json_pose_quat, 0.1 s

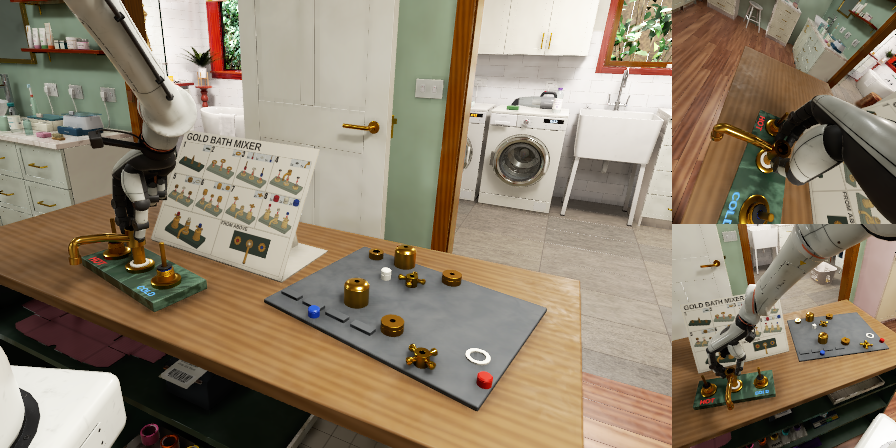R 625 106 114, -7 6 -100, 70 71 -1, 27, tips 22 42 176, 34 90 178, 9 90 177, -14 61 79, -31 59 72. Base. Camera -191 -369 464, 93 6 -36, 8 -100 2
{"arm": {"position": [0.625, 0.106, 0.114], "rotation": [0.046, -0.378, -0.924, -0.014], "gripper": 0.027, "thumb": [0.022, 0.042, 0.176], "index": [0.034, 0.090, 0.178], "middle": [0.009, 0.090, 0.177], "ring": [-0.014, 0.061, 0.079], "little": [-0.031, 0.059, 0.072]}, "base": [0.000, 0.000, 0.000]}

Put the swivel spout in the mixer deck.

{"arm": {"position": [0.625, 0.107, 0.110], "rotation": [0.047, -0.378, -0.924, -0.015], "gripper": 0.012, "thumb": [0.027, 0.081, 0.161], "index": [0.031, 0.069, 0.170], "middle": [0.008, 0.072, 0.170], "ring": [-0.014, 0.062, 0.079], "little": [-0.031, 0.059, 0.073]}}
